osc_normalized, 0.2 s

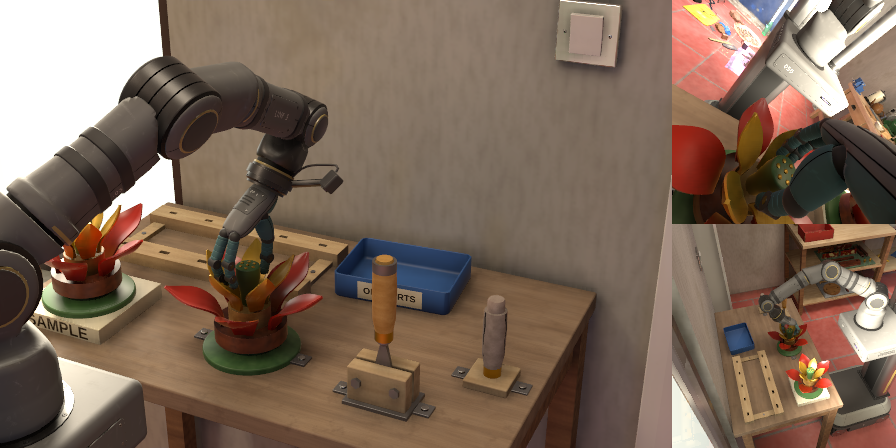R 463 -60 918, 0 0 -100, -93 37 0, 42, tips 13 12 105, 18 67 106, 3 67 105. Base. Camera -608 -730 1592, 81 40 -43, 44 -90 -1

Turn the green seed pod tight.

[-0.002, -0.005, -0.002, 0.000, 0.001, -0.039, 0.21, 0.000, 0.030, 0.000, -0.005, -0.032, 0.000, 0.000, -0.032, 0.000, 0.000, 0.000, 0.000]
